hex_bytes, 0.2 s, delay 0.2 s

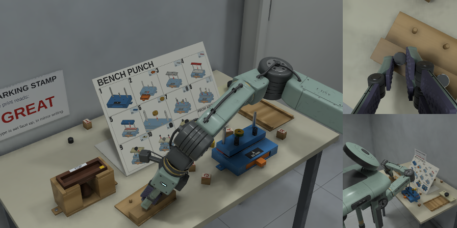R -64 797 804, -45 88 15, 31 0 95, 16. Base. Camera 1657, 0 55 83, 100 1 0

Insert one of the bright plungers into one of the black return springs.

8807FB729800800800EE8800800800
